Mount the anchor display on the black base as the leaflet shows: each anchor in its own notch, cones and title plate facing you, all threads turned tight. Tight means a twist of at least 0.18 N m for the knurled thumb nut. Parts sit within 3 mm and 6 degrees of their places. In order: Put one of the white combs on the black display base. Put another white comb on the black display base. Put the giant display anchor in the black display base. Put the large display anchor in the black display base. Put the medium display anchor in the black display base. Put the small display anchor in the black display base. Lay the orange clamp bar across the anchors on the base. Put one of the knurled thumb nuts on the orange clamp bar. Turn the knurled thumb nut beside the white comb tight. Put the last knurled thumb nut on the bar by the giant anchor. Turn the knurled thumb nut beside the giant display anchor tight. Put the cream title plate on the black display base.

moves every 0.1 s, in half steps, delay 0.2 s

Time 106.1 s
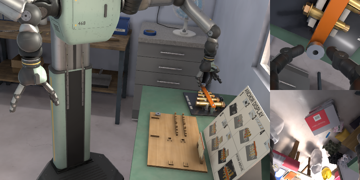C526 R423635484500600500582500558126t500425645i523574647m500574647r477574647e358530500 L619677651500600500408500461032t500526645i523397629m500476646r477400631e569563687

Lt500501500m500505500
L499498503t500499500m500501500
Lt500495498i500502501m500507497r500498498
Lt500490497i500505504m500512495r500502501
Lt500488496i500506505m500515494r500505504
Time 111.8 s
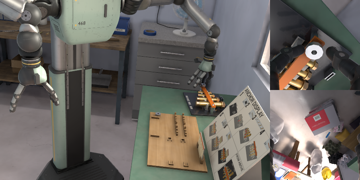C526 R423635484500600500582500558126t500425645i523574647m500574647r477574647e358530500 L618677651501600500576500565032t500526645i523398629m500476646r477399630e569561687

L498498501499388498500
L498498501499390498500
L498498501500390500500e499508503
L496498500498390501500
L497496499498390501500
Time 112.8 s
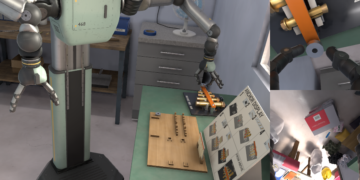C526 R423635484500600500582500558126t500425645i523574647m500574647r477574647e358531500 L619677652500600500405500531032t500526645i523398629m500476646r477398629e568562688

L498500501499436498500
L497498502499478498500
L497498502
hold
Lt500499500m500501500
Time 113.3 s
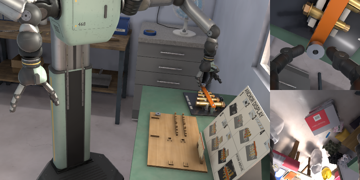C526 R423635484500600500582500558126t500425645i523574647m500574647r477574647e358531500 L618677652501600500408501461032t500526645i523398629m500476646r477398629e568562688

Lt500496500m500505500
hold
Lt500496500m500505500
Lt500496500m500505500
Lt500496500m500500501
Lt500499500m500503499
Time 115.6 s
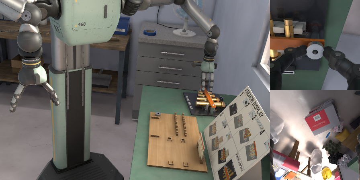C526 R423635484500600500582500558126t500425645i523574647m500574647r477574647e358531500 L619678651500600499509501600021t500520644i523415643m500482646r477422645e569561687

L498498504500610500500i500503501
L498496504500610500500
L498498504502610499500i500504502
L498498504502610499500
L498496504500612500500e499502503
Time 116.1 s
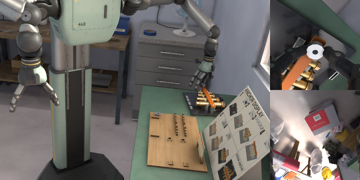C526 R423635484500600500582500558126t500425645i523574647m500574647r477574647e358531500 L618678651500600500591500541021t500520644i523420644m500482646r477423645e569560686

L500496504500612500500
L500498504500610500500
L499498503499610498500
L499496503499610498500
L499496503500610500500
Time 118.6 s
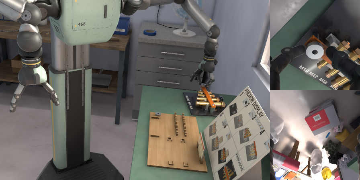C526 R423635484500600500582500558126t500425645i523574647m500574647r477574647e358531500 L618677651500600500571500430031t500526645i523420644m500477647r477420644e569559686

L498498501500390500500i500491493r500489492
L498498501500390500500i500494495r500494495e499512505
L498498501500390500500r500498498
L499496498499390498500i500498498r500496496
L497498502500388500500i500499499r500496496
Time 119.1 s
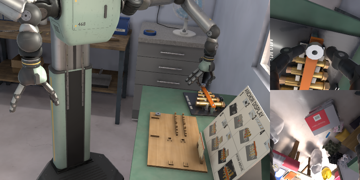C526 R423635484500600500582500558126t500425645i523574647m500574647r477574647e358531500 L618677652500600500596500528032t500526645i523399631m500476647r477400632e569561687

L497498502500388500500
L497498499500390500500
L497498499500390500500
L498498501500390500500
L498498501499390498500
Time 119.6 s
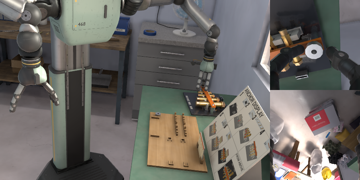C526 R423635484500600500582500558126t500425645i523574647m500574647r477574647e358531500 L618677651501600500522500598032t500526645i523398629m500476647r477401632e569561687

L498498501499390498500
L497498502500388500500
L497498502498390501500
L498498501497390499500
L498498501500390500500
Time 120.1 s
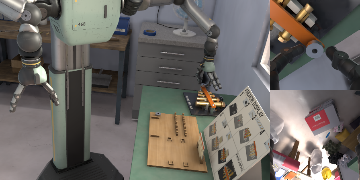C526 R423635484500600500582500558126t500425645i523574647m500574647r477574647e358531500 L618677651500600500419500559032t500526645i523397629m500476647r477401632e569561687

L497500499500390500500e502508499
L497502499500396500500
L498500501500436500500
hold
L498498501499498498500
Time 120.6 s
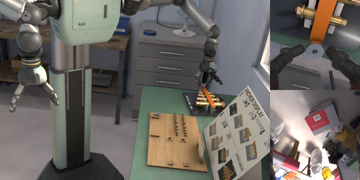C526 R423635484500600500582500558126t500425645i523574647m500574647r477574647e358531500 L618678651500600500405500470032t500526645i523397629m500476647r477401632e569562687

hold
L497498502500500500500
Lt500498500m500502500r500496497
L497498499t500495500m500505500
Lt500495500m500505500
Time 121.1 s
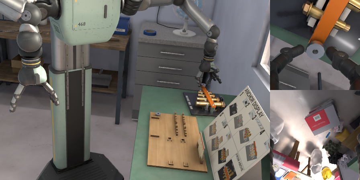C526 R423635484500600500582500558126t500425645i523574647m500574647r477574647e358531500 L618678652501600500408500461032t500526645i523397629m500476647r477401632e568562688

Lt500495500m500505500
Lt500495500m500506500
Lt500499499m500502499
Lt500496498i500502502m500508497r500502502
Lt500492497i500506505m500514494r500505505
L498498501500508500500t500489496m500517493r500506505
L498496501500546500500i500506505m500516494r500507505
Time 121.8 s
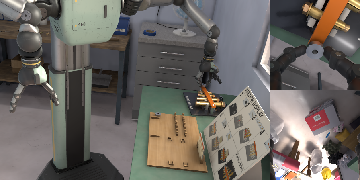C526 R423635484500600500582500558126t500425645i523574647m500574647r477574647e358531500 L618678651500600500408500461023t500521645i523398629m500481647r477398629e568562687

L498496501500588500500i500506505r500506505
L498496501500608500500i500506505r500507505
L497496499500610500500i500507505r500507504
L496496500500610500500r500506504e501504502
L496496500500612500500r500507504
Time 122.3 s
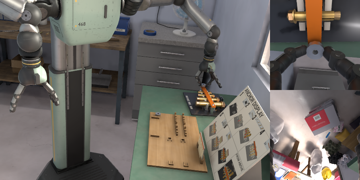C526 R423635484500600500582500558126t500425645i523574647m500574647r477574647e358531500 L619678651500600500401500517021t500520644i523406637m500482646r477407637e569562687

L497496502500612500500i500502501r500507504
L497496502500612500500i500502501m500516494r500505503
L497496502500610500500i500503502r500504502
L497496502500610500500i500503502r500503501
L497496502500610500500
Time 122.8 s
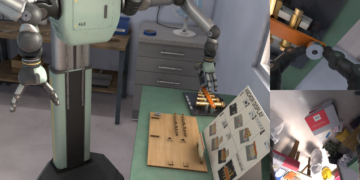C526 R424635484500600500582500558126t500425645i523574647m500574647r477574647e358531500 L619678651500600500466500594021t500520644i523413641m500481646r477417643e569562687

L497496502502610499500i500501500r500502501
L497496502501610497500
L497496502500612500500
L497496502500612500500i500503501r500502501e502506499
L498496504500610500500
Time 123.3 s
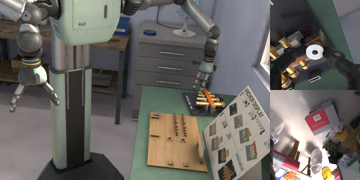C526 R424635484500600500582500558126t500425645i523574647m500574647r477574647e358531500 L619678651501600500566500575021t500520644i523416642m500481646r477421645e569561686

L498496504502610499500i500505502r500501500
L498496504502610499500i500505502
L498496504500610500500
L498496504499612498500
L498496504499612498500
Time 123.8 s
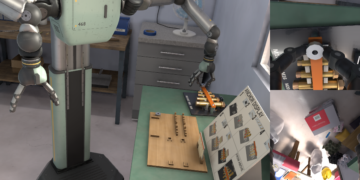C526 R423635484500600500582500558126t500425645i523574647m500574647r477574647e358531500 L618678651500600500598500480021t500520644i523420644m500482646r477422645e569561686

L499496503502612499500
L499496503502612499500
L499496503500612500500
L499496503500610500500e499504503
L501496502499604498500
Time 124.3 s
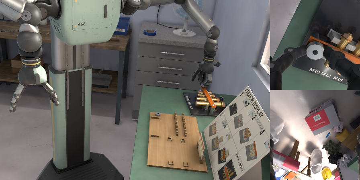C526 R423635484500600500582500558126t500425645i523574647m500574647r477574647e358531500 L618678651500600500519500402021t500520644i523422645m500482646r477422645e570559685

L500496500499564498500
hold
L500496500500502500500
hold
Lt500492498m500511496
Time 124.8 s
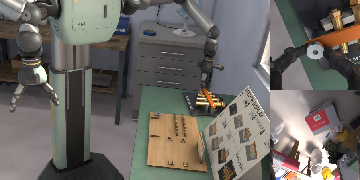C526 R423635484500600500582500558126t500425645i523574647m500574647r477574647e358531500 L618678651501600500460500408021t500521644i523422645m500482646r477422645e570560686

Lt500497499m500504499
Lt500501500m500499500
hold
L498496501500492500500t500501500m500499500
L498496501500454500500
L498496501500414500500t500503500m500497500
L497496502500398500500t500504500
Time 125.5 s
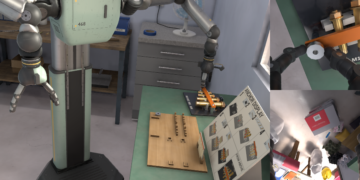C526 R423635484500600500582500558126t500425645i523574647m500574647r477574647e358531500 L619678651500600500475500403025t500523645i523422645m500480647r477422645e570560686

L497496502500394500500t500503499m500497499
L496498500500392500500t500501500i500492496m500498500r500492496
L496498500500392500500i500486492r500484491
L497498499500394500500i500486492r500483490
L498498501499394498500i500487492m500499500r500485490
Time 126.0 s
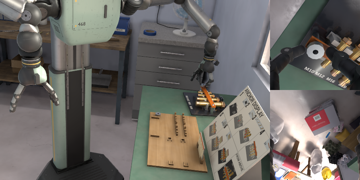C526 R423635484500600500582500558126t500425645i523574647m500574647r477574647e358531500 L618677651500600500560500420031t500526645i523419643m500477646r477418643e569560686

L498498501499394498500i500490494r500490492
L498498501500394500500i500492494r500493494
L498498501500392500500i500494495
L498498501500394500500e499510503
L497498499498394501500
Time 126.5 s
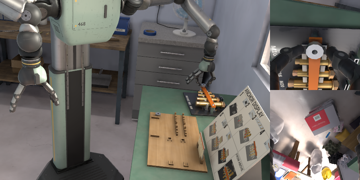C526 R423635484500600500582500558126t500425645i523574647m500574647r477574647e358531500 L618677651501600500599499510032t500526645i523401632m500476647r477399631e569560686

L497498499498394501500
L497498502500394500500i500499499
L498498501500394500500
L498498501500392500500
L497498499500394500500
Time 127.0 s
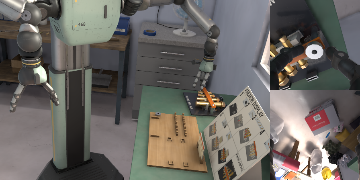C526 R423635484500600500582500558126t500425645i523574647m500574647r477574647e358531500 L618677651501600500544500590032t500526645i523398629m500476647r477398630e569561687

L497498499500394500500
L497498502500394500500
L497498502500392500500
L497498502500392500500
L498498501500394500500
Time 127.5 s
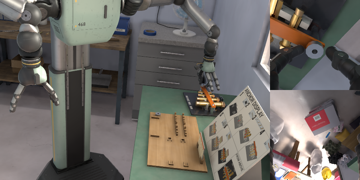C526 R423635484500600500582500558126t500425645i523574647m500574647r477574647e358531500 L618677651500600500446500584032t500526645i523398629m500476647r477398629e569561687

L498498501499394498500e499508503
L497500499499392498500
L497500499500402500500
L498500501500438500500
hold
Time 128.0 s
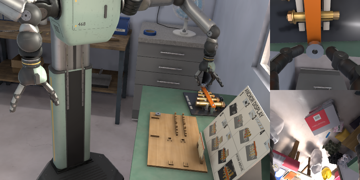C526 R423635484500600500582500558126t500425645i523574647m500574647r477574647e358531500 L618678651501600500400501499032t500526645i523398629m500476647r477398629e568562688

hold
hold
L497498502500500500500t500497500m500503500
Lt500495500m500505500
L498498501t500495500
Lt500495500m500505500
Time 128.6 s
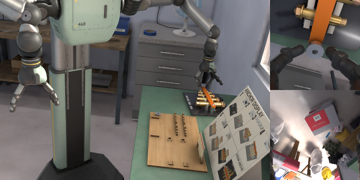C526 R423635484500600500582500558126t500425645i523574647m500574647r477574647e358531500 L618678651500600500402500481030t500525645i523398629m500477647r477398629e569562687

Lt500499500m500505500
Lt500496499m500506498
Lt500487495i500505504m500519492r500503503
Lt500479491i500506505m500530485r500505504
L497498499500524500500t500477490i500506505m500532483r500506505
L497496499500570500500t500477490i500506505m500532483r500506505
L498496501500600500500i500506505r500506505
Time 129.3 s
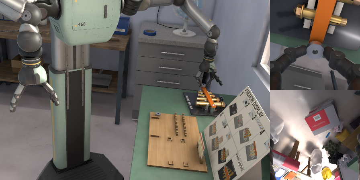C526 R423635484500600500582500558126t500425645i523574647m500574647r477574647e358531500 L618678651500600500402500481021t500520645i523401632m500482646r477400631e569563687

L498496501500606500500i500507505r500507505
L497496499500608500500i500507504r500507504
L497496499500610500500i500507504r500507504
L497496502500610500500i500507504r500507504
L497496502500608500500i500507504r500507504e500506504
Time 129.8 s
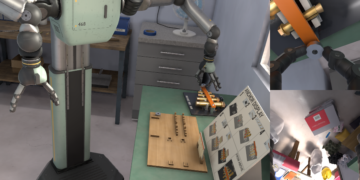C526 R423635484500600500582500558126t500425645i523574647m500574647r477574647e358531500 L619678651500600500422500562020t500520644i523410639m500482646r477410639e569562687

L496496500500608500500i500507503m500533483r500507504
L496496500500608500500
L497496502500608500500i500504502r500504502
L497496502500608500500
L497496502502608499500
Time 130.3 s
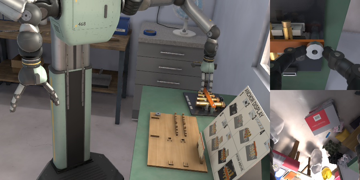C526 R424635484500600500582500558126t500425645i523574647m500574647r477574647e358531500 L619678651500600500514500599020t500519644i523421644m500482646r477420644e569562687

L497496502502610499500
L497496502500608500500
L498496504500608500500
L498496504499610498500
L498496504501610497500
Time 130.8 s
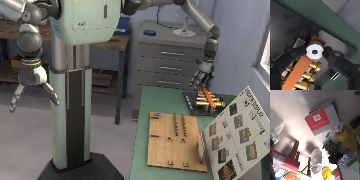C526 R423635484500600500582500558126t500425645i523574647m500574647r477574647e358531500 L619678651500600500593500538020t500519644i523422645m500482646r477422645e569561686

L498496504502592499500
L498496504500560500500
L499496505500538500500
L499496505501532497500
L498496504501532497500
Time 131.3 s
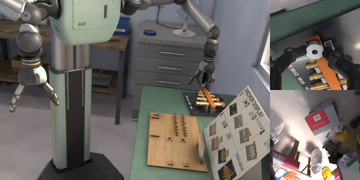C526 R423635484500600500582500558126t500425645i523574647m500574647r477574647e358531500 L618678651500600499588500453020t500519644i523423645m500482646r477422645e570560686

L498496504500532500500
L500496504500528500500
L500496504500518500500
L499496503502512499500
L499496503501512497500
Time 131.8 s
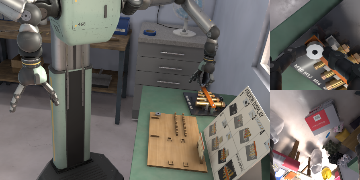C526 R423635484500600500582500558126t500425645i523574647m500574647r477574647e358531500 L618678651500600499571500430020t500520644i523423645m500482646r477422645e570560686

L500496504499512498500
L499496505500510500500
L498498501500496500500
hold
hold
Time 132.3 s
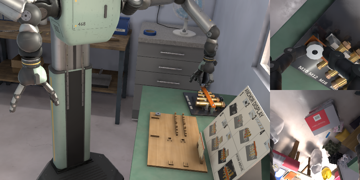C526 R423635484500600500582500558126t500425645i523574647m500574647r477574647e358531500 L618678651500600499563500422020t500520645i523423645m500482646r477422645e570560686

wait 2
Lt500486495m500521492
Lt500498499m500504499
Lt500501500m500499500
hold
L498498501t500501500
Lm500500499
L498494501t500504500m500497500
L497490499t500508500i500489494m500493500r500489494
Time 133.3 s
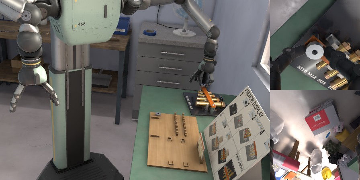C526 R423635484500600500582500558126t500425645i523574647m500574647r477574647e358531500 L618678651500600499566500425025t500522645i523423645m500480646r477422645e570560686

L497478499i500486492m500493500r500486492
L495468499t500505500i500486492r500485491
L489466493t500502500i500487491m500498500r500487491
L478470482500496500500i500489492r500489492
L460478463500492500500i500491493r500492494
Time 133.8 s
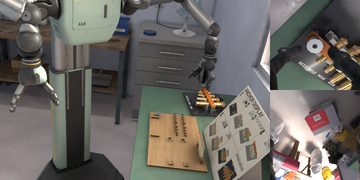C526 R423635484500600500582500558126t500425645i523574647m500574647r477574647e358531500 L617672650500600499566499425039t500529645i523407637m500472646r477406636e568557687

L444488447500488500500
L431498436500486500500i500497497
L425504430500486500500r500499499
L424506428500486500500r500498498
L426508427500484500500
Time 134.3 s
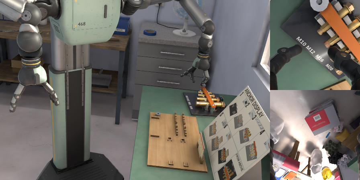C526 R423635484500600500582500558126t500425645i523574647m500574647r477574647e358531500 L604670637501600500573499431039t500529645i523398630m500472646r477399631e568556688

L425510430500484500500
L424510428500486500500
L424510428500486500500
L427510429500484500500
L424510428500484500500
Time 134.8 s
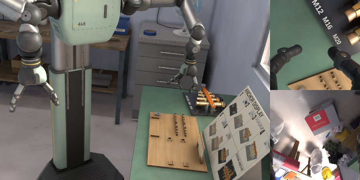C526 R423635484500600500582500558126t500425645i523574647m500574647r477574647e358531500 L584673617501600500582499442039t500529645i523398629m500472646r477399631e573564682

L424510428500486500500
L426510427500486500500e525560423
L427512429501484502500
L427514429500484500500e518554407
L427518434500486500500e514540400
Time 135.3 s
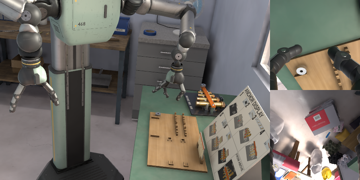C526 R423635484500600500582500558126t500425645i523574647m500574647r477574647e358531500 L564676596501600500589499455039t500529645i523398629m500472646r477399631e580580666

L435520440500488500500e511524403
L451526455500490500500e506514418
L471528473500492500500e504506447
L488524491e502498471
L496514500e502496487
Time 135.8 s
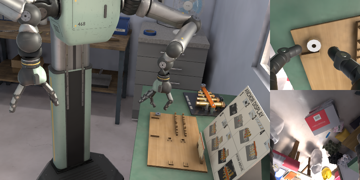C526 R423635484500600500582500558126t500425645i523574647m500574647r477574647e358531500 L547682580501600500594499466039t500529645i523398629m500472646r477399631e583589641

hold
hold
hold
L502512496
L503526494498498501500
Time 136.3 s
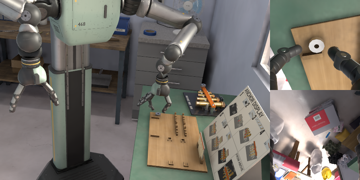C526 R423635484500600500582500558126t500425645i523574647m500574647r477574647e358531500 L547685579501600500594499467039t500529645i523398629m500472646r477399631e584589637

L502528496
L501524502
L499512503
L498502501
hold
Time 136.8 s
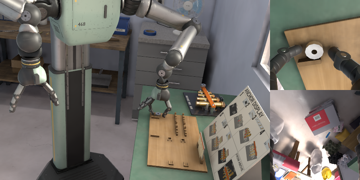C526 R423635484500600500582500558126t500425645i523574647m500574647r477574647e358531500 L547691578500600500595500468039t500529645i523398629m500472646r477399631e583591637

hold
Lt500497500m500503500
Lt500495500m500504500
Lm500504500
Lt500495500m500504500
Lt500495500m500504500
Lt500495500m500504500r500498498
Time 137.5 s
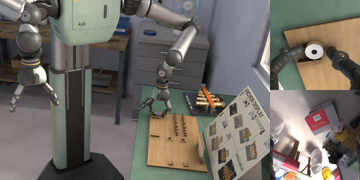C526 R423635484500600500582500558126t500425645i523574647m500574647r477574647e358531500 L547691578501600499595499468032t500526645i523398629m500476646r477399631e583592637

Lt500495500m500504500
Lt500495500m500504500
Lt500495500m500504500
Lt500498499m500502499
Lt500495498i500502502m500507497r500499499
Lt500492497i500504504m500512496r500503502
L499492503i500506505m500513496r500506505
